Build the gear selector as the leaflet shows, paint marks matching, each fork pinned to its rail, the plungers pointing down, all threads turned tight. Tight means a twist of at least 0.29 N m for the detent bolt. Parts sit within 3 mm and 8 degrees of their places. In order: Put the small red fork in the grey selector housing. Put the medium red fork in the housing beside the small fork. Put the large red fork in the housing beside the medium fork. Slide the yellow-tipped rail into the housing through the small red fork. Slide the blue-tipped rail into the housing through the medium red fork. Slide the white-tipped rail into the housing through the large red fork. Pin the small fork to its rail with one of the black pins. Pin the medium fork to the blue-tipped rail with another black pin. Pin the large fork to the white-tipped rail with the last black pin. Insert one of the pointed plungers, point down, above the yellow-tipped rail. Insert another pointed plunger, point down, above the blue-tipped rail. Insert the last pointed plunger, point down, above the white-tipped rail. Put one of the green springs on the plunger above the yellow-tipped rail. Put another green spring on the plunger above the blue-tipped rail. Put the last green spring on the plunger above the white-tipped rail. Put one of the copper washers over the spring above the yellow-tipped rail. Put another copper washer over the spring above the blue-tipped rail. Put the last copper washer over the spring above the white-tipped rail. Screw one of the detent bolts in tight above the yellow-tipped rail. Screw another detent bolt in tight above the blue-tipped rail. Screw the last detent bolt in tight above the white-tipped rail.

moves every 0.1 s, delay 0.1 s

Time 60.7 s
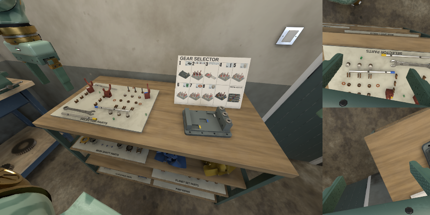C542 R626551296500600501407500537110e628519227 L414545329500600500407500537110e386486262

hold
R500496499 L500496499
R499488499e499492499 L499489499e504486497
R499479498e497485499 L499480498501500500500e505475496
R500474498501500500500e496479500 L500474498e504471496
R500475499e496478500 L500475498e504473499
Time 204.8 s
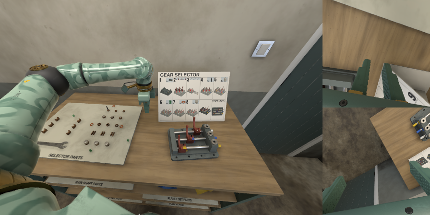C542 R627510301500600500407500537110e607490240 L478595354501600500501500600022e412537321

L451499521500502500500
L450499521
L450500521500501500500
L451500522500501501500
L450500522500502501500
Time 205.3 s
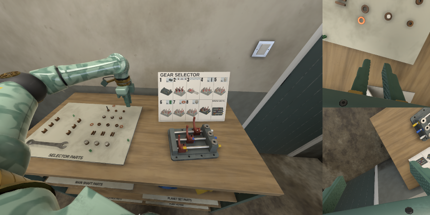C542 R627510301500600500407500537110e607491240 L452595366500600499504501600022e400539315

L451499521
L451499521501501500500
L451499522501501500500
L451500522501502500500
L451501522
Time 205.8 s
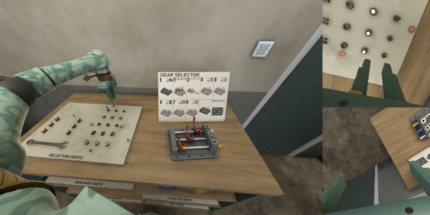C542 R627510301500600500407500537110e607491240 L425595378501600499507501600022e396540312

L457510519501501501500
L466526515
L478535510501501501500
L491533505e505510502
L499523502e503505501
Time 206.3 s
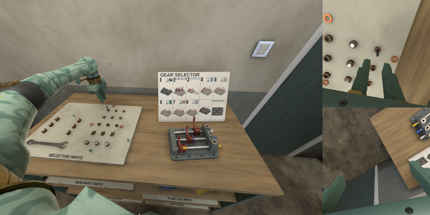C542 R627510301500600500407500537110e607491240 L409608385500600499509501600022e399545313

L501510500
hold
hold
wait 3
L501499500
hold
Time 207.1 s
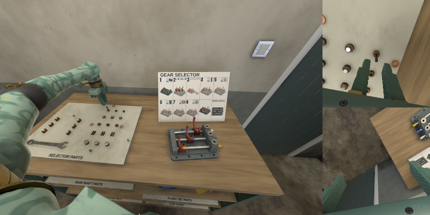C542 R627510301500600500407500537110e607491240 L410610385500600500509500600022e399546314

L501500500
hold
hold
L500510499
L500521499
L500522500
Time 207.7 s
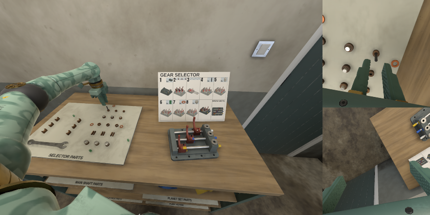C542 R627510301500600500407500537110e607491241 L410613385500600500509500600022e400548314

L500515500
L500507499500500500500
hold
hold
L500500500500500500478
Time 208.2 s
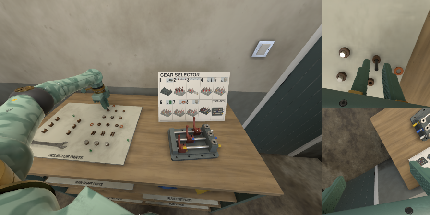C542 R627510301500600500407500537110e607491240 L410619385500600500509500600022e401549314

hold
hold
hold
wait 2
L500491499
L500481499
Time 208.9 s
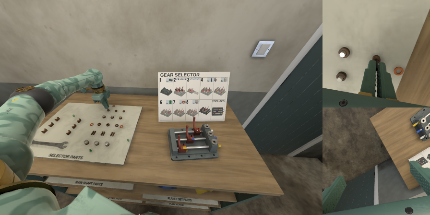C542 R627511301500600500407500537110e607491240 L410619385500600500509500600005e401549314

L500467499
L502457499
L510453496
L522457492
L537473487499499500500
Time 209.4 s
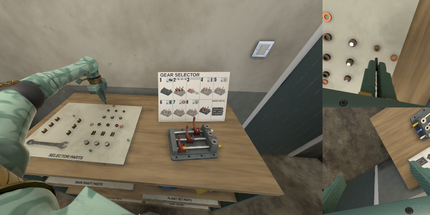C542 R627510301500600500407500537110e607491240 L413599384500600501509499600005e397541313

L548489484499498500500
L554498483e506495505
L556500482499498499500
L556500481
L555500481499499499500
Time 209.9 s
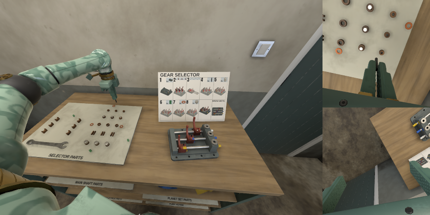C542 R627511301500600500407500537110e607491240 L439594376500600500505500600005e400539315

L555500482499499500500
L555500482500498500500
L555500482500498499500
L554500482
L554500482500499499500
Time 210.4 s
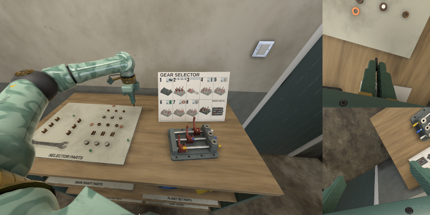C542 R627511301500600500407500537110e607491240 L468594366500600500503500600005e412538321

L554499482500498500500
L554499482500498500500
L554499482e539493510
L554499482500499499500
L554499482500498499500
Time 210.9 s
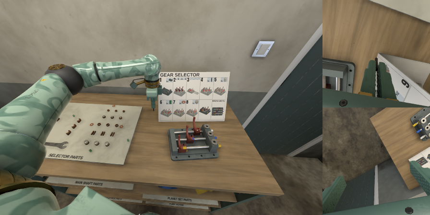C542 R627511301500600500407500537110e607491240 L497594356500600499500501600005e432536327

L554500482500498499500
L553499482
L553499482500499499500
L554499482501498499500
L554499482501498499500
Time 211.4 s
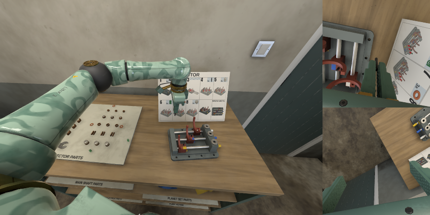C542 R627511301500600500407500537110e607491240 L525594346501600499497502600005e458535327

L553501483
L549511484500499499500
L542522487
L525528492501499499500
L510528497
